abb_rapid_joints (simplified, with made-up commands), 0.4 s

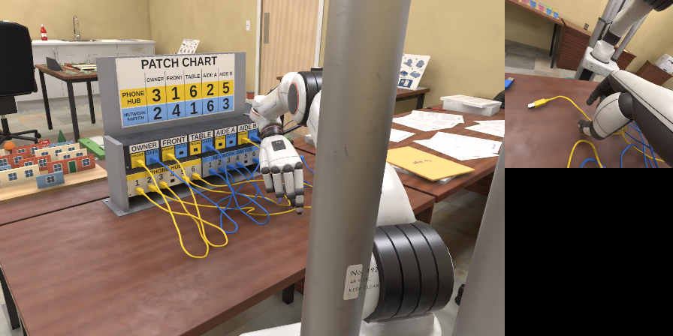R joints 4 56 55 -77 163 117, 584 -83 42, -22 -15 -96, -96 19 19, 27, tips 22 33 176, 21 101 178, 9 61 105, -14 58 93, -31 55 84. Torso joints 369. Base. Camera -304 305 508, 90 -26 -36, -27 -96 2
MoveAbsJ [3.8,55.7,55.2,-76.9,162.6,116.8], v10, fine, tool0;
g_MoveTo 26.8;
Set_thumb [21.6,33.2,176.2];
Set_index [21.4,100.9,178.1];
Set_middle [8.7,61.5,105.3];
Set_ring [-13.8,57.7,93.2];
Set_little [-30.6,55.2,84.3];
Set_torso [369.4];
Set_base [0.0,0.0,0.0];

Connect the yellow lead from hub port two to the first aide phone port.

MoveAbsJ [3.8,55.3,55.6,-76.9,162.3,116.8], v10, fine, tool0;
g_MoveTo 25.2;
Set_thumb [21.6,35.5,176.2];
Set_index [21.2,97.4,178.1];
Set_middle [8.3,61.6,105.9];
Set_ring [-13.8,57.0,93.5];
Set_little [-29.9,55.4,84.4];
